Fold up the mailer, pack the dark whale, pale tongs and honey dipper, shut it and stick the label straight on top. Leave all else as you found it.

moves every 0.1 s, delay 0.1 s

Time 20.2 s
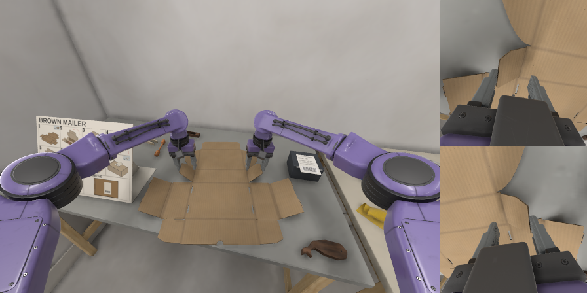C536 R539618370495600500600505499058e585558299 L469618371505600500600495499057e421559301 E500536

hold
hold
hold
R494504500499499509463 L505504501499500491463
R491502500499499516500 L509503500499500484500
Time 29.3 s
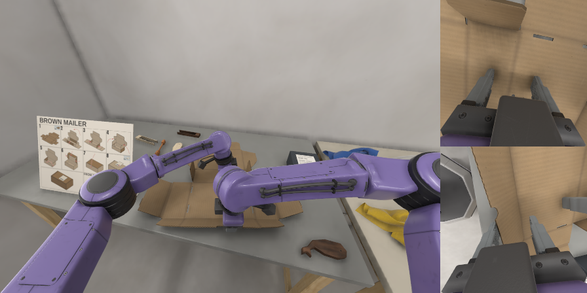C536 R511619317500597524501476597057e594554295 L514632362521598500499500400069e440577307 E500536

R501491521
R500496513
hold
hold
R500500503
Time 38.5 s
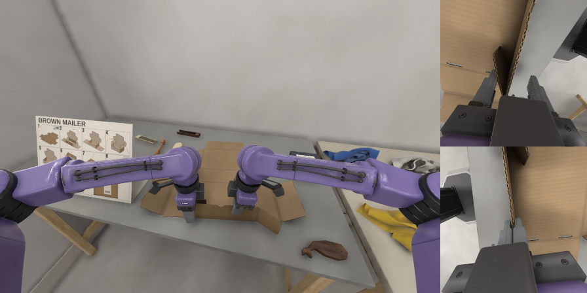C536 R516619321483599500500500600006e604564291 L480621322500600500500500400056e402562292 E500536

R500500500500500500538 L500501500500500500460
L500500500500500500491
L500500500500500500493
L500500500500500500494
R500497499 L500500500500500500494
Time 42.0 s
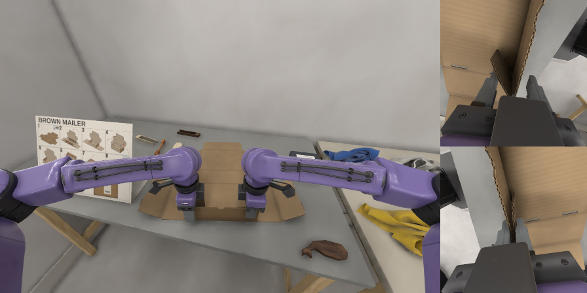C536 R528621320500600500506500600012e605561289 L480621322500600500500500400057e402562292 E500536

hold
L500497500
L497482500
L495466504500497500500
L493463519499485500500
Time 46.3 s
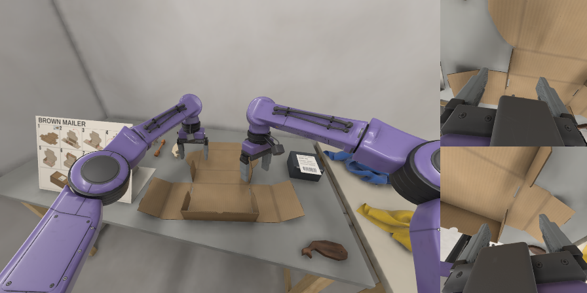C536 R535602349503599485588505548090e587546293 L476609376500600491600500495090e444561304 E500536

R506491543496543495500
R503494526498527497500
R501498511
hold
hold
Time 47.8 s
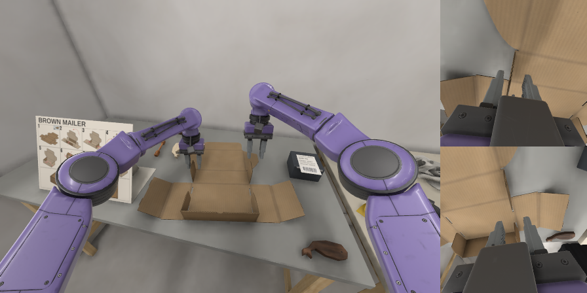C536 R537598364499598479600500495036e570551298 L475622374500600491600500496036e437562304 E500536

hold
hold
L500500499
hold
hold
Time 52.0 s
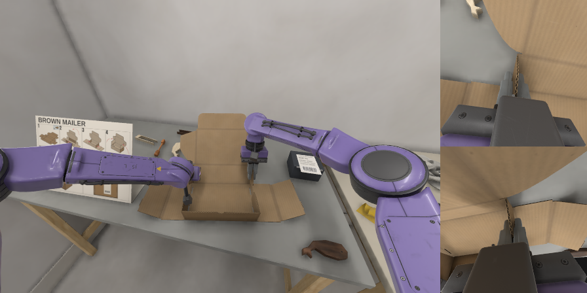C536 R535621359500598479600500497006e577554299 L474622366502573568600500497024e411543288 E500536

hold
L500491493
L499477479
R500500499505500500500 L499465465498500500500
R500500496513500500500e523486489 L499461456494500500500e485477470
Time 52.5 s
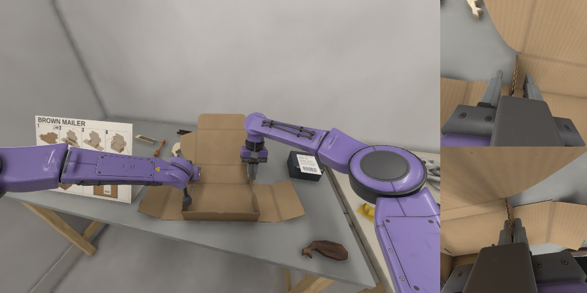C536 R535621358500597478600500498006e577554299 L474620363502573568600500497040e410541285 E500536

R500501492521500499500e534478481 L499474455486499501500e488484476
R500503490527500499500e539474475 L499497458475500501500e494494490
R500505489530500499500e535474473 L500520467473500501500e500503503
R500506489531500499500e529476473 L500534481481500500500e504509512
R499506489530499499500 L500540493491500500500e506512515
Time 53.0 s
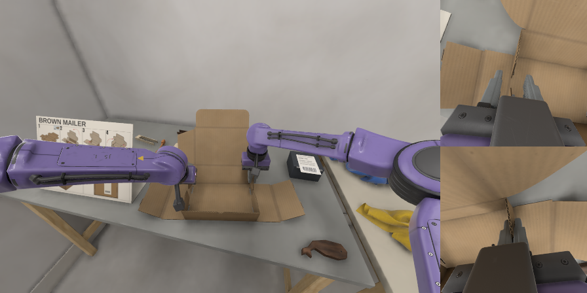C536 R535622356501600508600500497007e590546292 L473613345501587549600500498040e405535278 E500536

R499506490528499499500 L500539500e506512515
R499507492523499499500 L501531504e506511514
R499509495516499500500 L500523508e506510512
R499508497 L500516511e505508510
R500505499503500500500 L500513512e505508509
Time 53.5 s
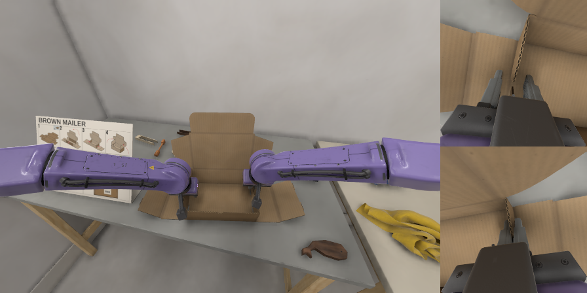C536 R535625352501589546600500497007e595539283 L473628344501591542600500498040e408540284 E500536

L501510510e504506507
R500504500499500500500 L500508506e503505505
Le501502502
hold
hold
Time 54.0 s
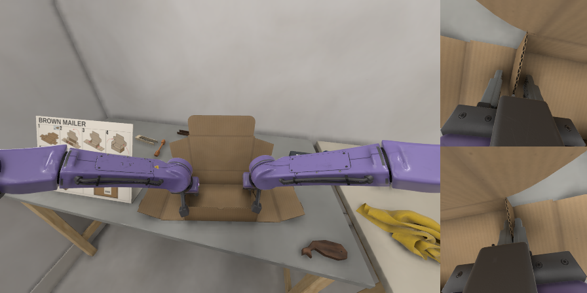C536 R535626351501587549600500498007e595538283 L474631348501591542600500498040e409543287 E500536

L500502500501500500460
hold
hold
hold
hold
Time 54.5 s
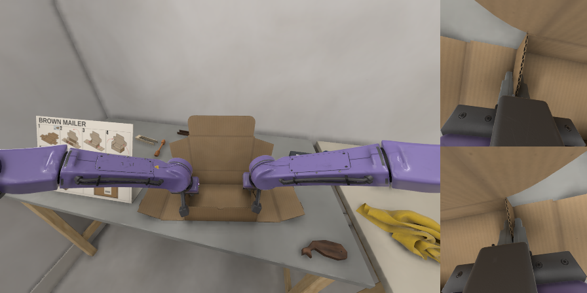C536 R535626351501587549600500497007e595538283 L473631348501591542600500498006e409543287 E500536

hold
R500500501500500500500
hold
hold
hold
R500500501500500500514
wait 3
R500494496499500500500
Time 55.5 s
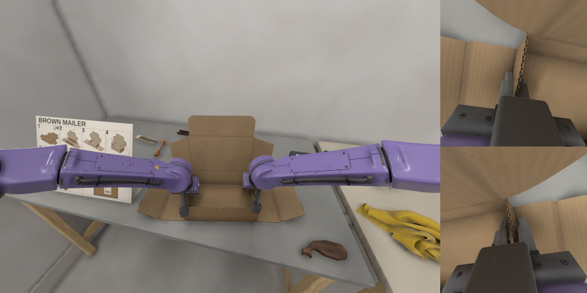C536 R535626351501587549600500498021e595538283 L473631348501591542600500498006e409543287 E500536

R500478487
R502462478499500501500
R508452474500500504500e527487466
R519455478499500509500e545502461
R536465489500500518500e565527457
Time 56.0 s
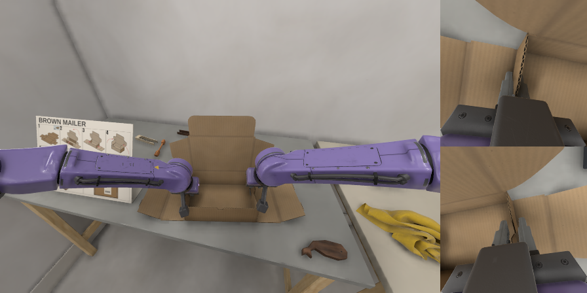C536 R536613344498587549600503498021e600534276 L474631348501591542600500498007e410543287 E500536

R549478498500500525500e575551452
R557488503499500528500e573569450
R558497505498499528500
R556508507496498525500
R553519508494496523500
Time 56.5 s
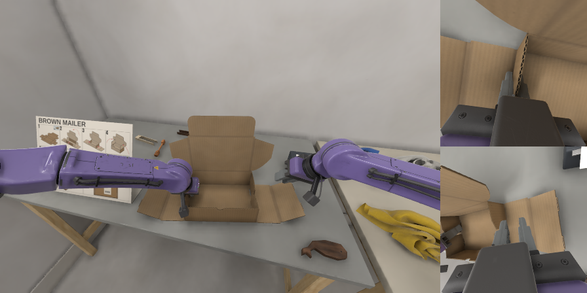C536 R558605343466581548592540498021e629555255 L473631348501591542600500498006e409543287 E500536

R550526508493495520500
R548530509492495519500
R547531509492495518500
R541527508493495516500
R526517505
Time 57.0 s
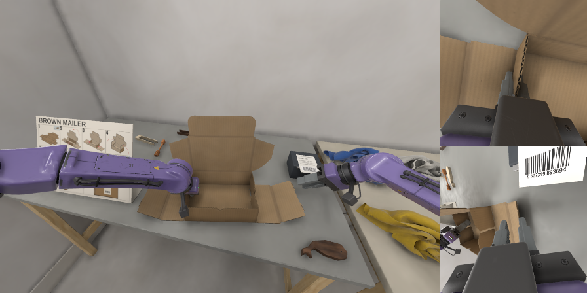C536 R580616347438570535575566498021e636573246 L473631348501591542600500498007e409543287 E500536

R510506502499498504500
hold
R499499500
hold
R498506501500500500480
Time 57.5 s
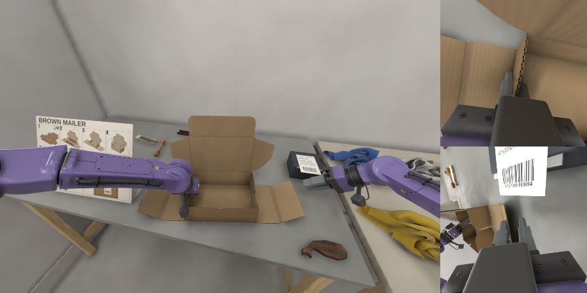C536 R585619347433567532571571499021e636573247 L473631348501590543600500498007e409543287 E500536

R492518501
R485528500
R478529500
R472522501
R466512501
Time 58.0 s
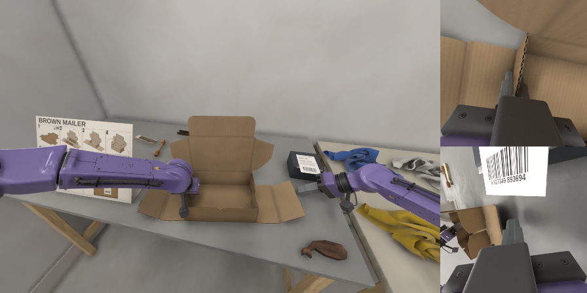C536 R579628348433567532571571499000e635573250 L473631348501590543600500498006e409542287 E500536

R463504501
R462500501
R463496500500501500500
R468491500501502500500e496493508
R473485500502503499500
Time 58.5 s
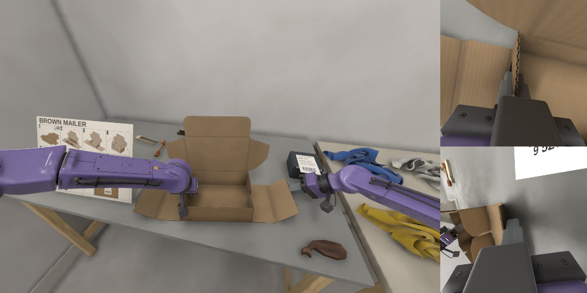C536 R565628348433567533570571498000e633569255 L473631349501590543600499499007e409543287 E500536

R484475502503504499500
R487475501504503499500
R491484501502502500500
hold
hold
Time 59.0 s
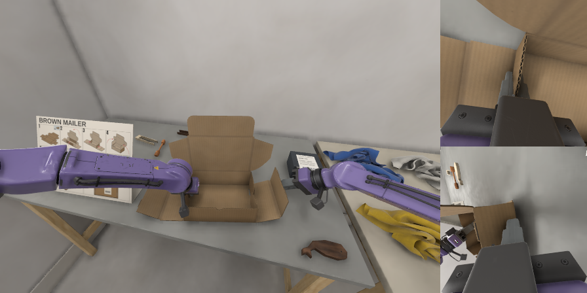C536 R558620348436566539571570498000e632566255 L473631348501590543600500499007e409542287 E500536

hold
R500500500502502499540
R497499500504503499540
R489494500504503498540
R479489501502502498530
R471487501
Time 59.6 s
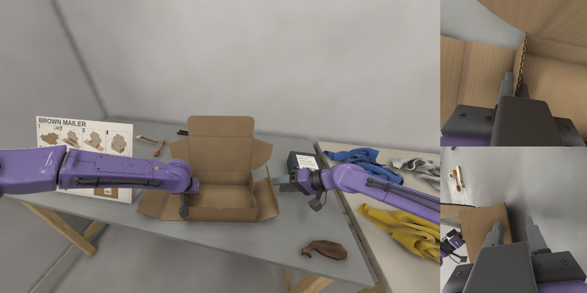C536 R557619348437565543572570499042e632565254 L473631349501590543600500499007e409543287 E500536

R466488501
R457490501500499504500
R450491501500499508500e484488525
R455490501500500510500
R467489501
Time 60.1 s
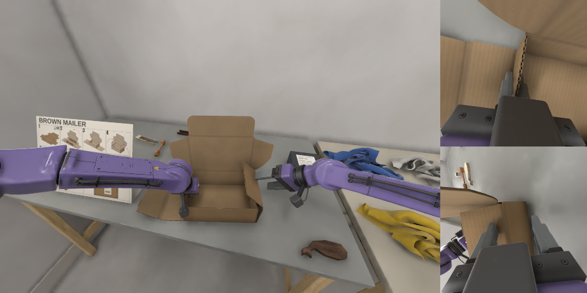C536 R540614348436563543570572498064e627556262 L473631349501590543600500498007e409542287 E500536

R480495500500500495500
R489505500500499483500
R496513501499499474500
R501517501499500470500
R506517501499500470500
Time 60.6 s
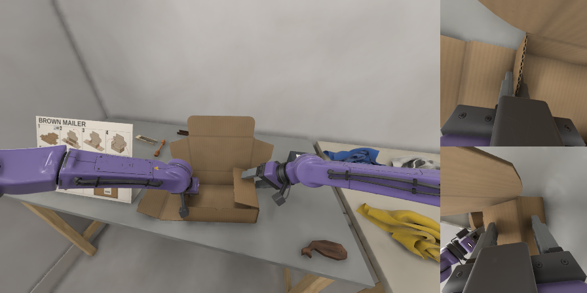C536 R530613348443570543577564499064e616543268 L473631349501590543600500498007e409542287 E500536

R509517501500500470500e442458507
R511516501500500471500e446468506
R511515501500500473500
R508516501499500476500
R504518501499500479500
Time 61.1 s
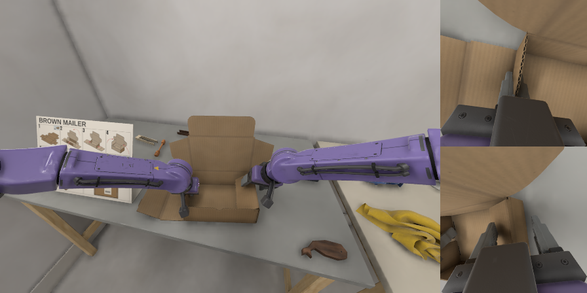C536 R534620348478588543597525499064e592525272 L473631349501590543600500498007e409543287 E500536

R501514501500500486500
hold
hold
hold
R501506500500500496463 L499503499
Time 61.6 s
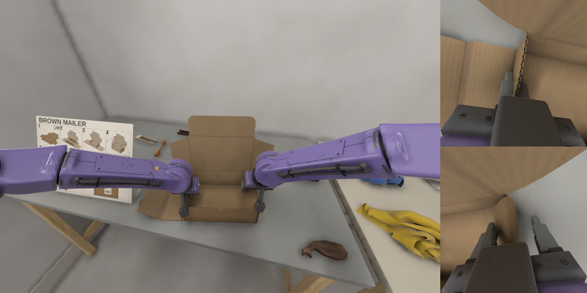C536 R535624348496590542600505498064e578522274 L474631348501590543600500498007e410542287 E500536

R500512500500500493500 L498503498
R501514500499500492500 L496503497
R502513500 L494503498
R502514500 L495502498500498500500
R503515501
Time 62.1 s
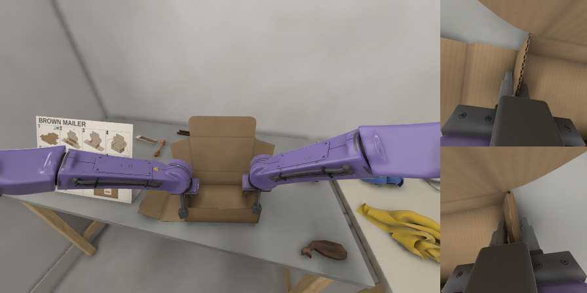C536 R534628348502591542600499498028e572522276 L473631348501590543600500497007e409542286 E500536

R502515500
R502517501
R502517501
R502516502
hold
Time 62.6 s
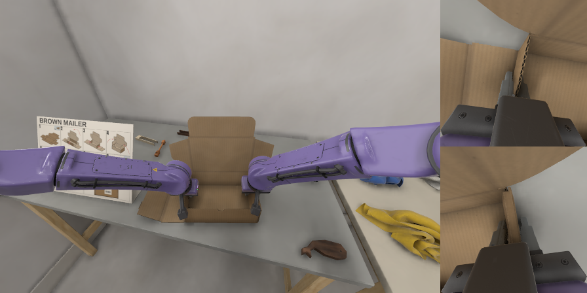C536 R534630348502592540600498499027e571524278 L473631347501590543600500497007e409542287 E500536

hold
R502508503e491499498
R502503503e494497496
R502499503e495495494
R502496503e495494494
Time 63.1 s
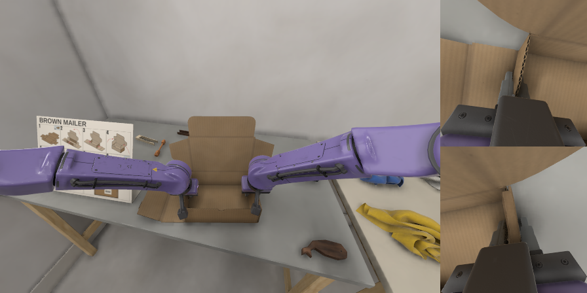C536 R534630348502592539600498498027e573524278 L473631347501590543600500497007e409542286 E500536

R502497503e496495495
Re497496496
hold
hold
R500501501501500500473
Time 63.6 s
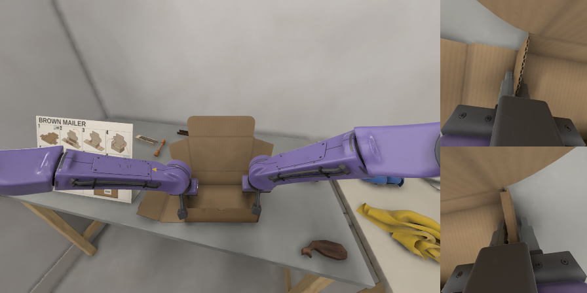C536 R535629348503591541600498498027e572523276 L473631347501590543600500498007e408542286 E500536

R500501501501500499500
R499501501501500498500
hold
hold
R500501501501501497500
hold
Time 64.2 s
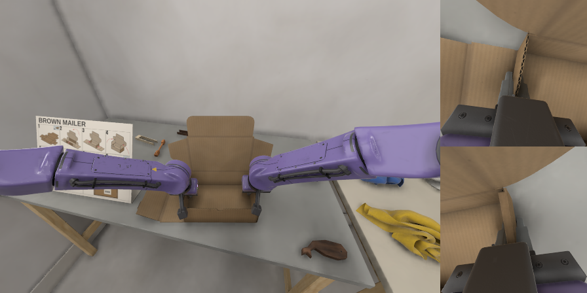C536 R534629348502591542600499499013e571523276 L472631347501590543600500498007e408542286 E500536

hold
R500504502500501497508
R500507502
R500510501
R500514501
R500516501500500498508
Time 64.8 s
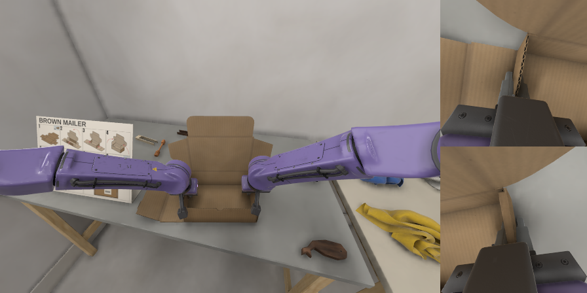C536 R534629348503591542600497499014e570523277 L472631348501590543600500498007e409542287 E500536

R500517501
R500516502
hold
hold
hold
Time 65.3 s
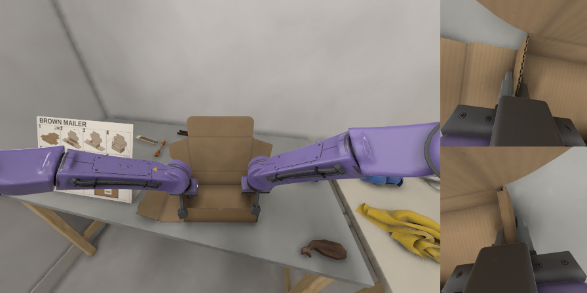C536 R534630348503592540600497499015e571524278 L472631348501590543600500498007e409542287 E500536

L500502502
hold
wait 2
R499509503503500501490 L500502502500500500513
R498505503503500503500 L500499501
R498504503 L499483493
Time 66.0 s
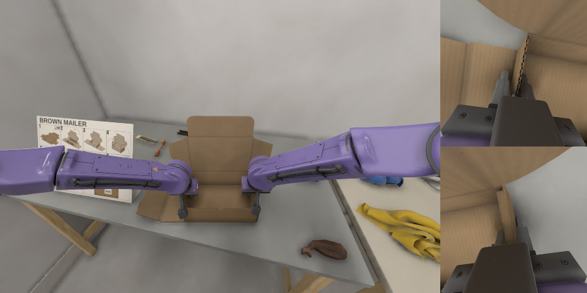C536 R534630348502592539600499498014e572524278 L472631348501590543600500498019e409542287 E500536

R499503503 L499465484
L499450477e485479472
L497448476500500498500e480483469
L487452478501499490500e458501461
R500503501 L474460480502499480500
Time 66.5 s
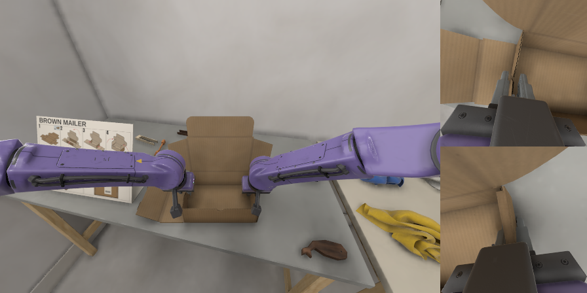C536 R534630348501592540600500499013e572524277 L471614339502590543600499498020e404536278 E500536

R505504495503501500500 L461472484502499471500
R510504487 L453485489501500467500
R515504480 L451500495499501468500
R517504477e495487481 L452513499497503472500
R518504477 L453523503494504477500
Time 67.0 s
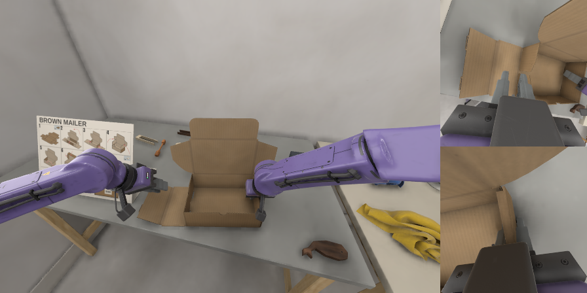C536 R538630343501592539600500498013e574521274 L454606334540580545590456498020e375560253 E500536

R517504479 L454529506492505481500
R513504485 L454530507491505483500
L456529506492505484500
L469521505494504488500
L485511503
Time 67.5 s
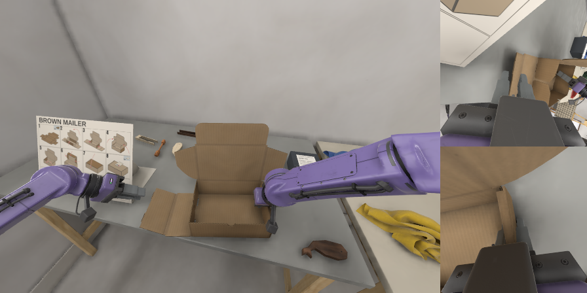C536 R543630335501592539600500497013e576518268 L433618336565569532573432498020e369583240 E500536

hold
hold
hold
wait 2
L501501501
L501501502
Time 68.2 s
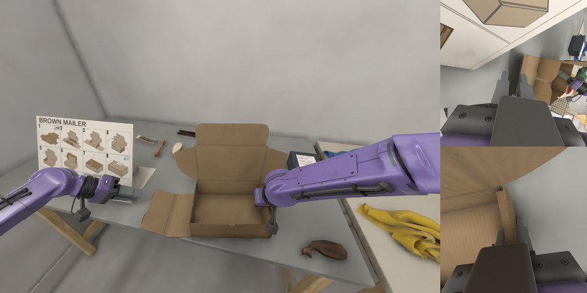C536 R543630335501592539600500498013e576518268 L431619336568567530571429498020e369584240 E500536

hold
hold
hold
L506514499500499500480
L512526497
L521532496
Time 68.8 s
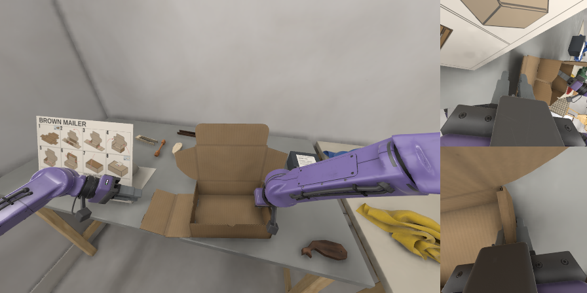C536 R543630335501592539600500498013e576518268 L432620336568567530571429498020e369584240 E500536

L526525497
L532515498
L536507500
L539501501
L538498501
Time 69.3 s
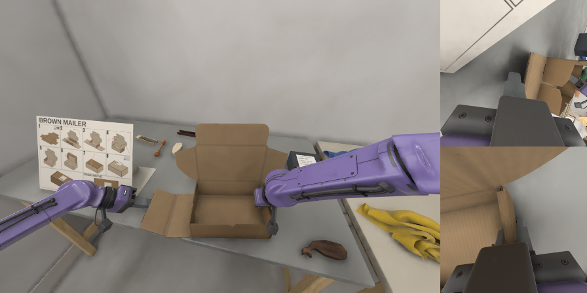C536 R543630335501592540600500498013e575518268 L443630335567567531571429499000e370580244 E500536

L534492501501498500500
L523482500503497500500
L516474500504496500500
L514474500504496500500
L511481501
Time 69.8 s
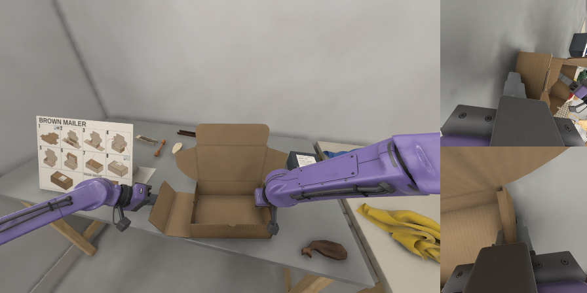C536 R543630335501592540600500499013e576518268 L456624334566567534571430499000e371572249 E500536

hold
hold
hold
hold
L500501501502498501540
